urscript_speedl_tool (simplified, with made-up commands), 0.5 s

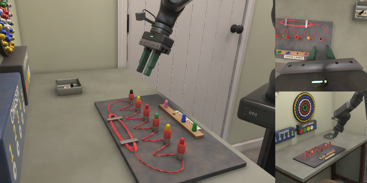R 26 195 705, -37 90 -22, -52 0 85, 32. Base. Camera 318, 1 36 93, 100 -3 0

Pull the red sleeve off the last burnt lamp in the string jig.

speedl(in_tool([0.005, -0.001, 0.030, 0.00, 0.00, 0.00]), a=5)
rq_move(181)
set_base([0.000, 0.000, 0.000])
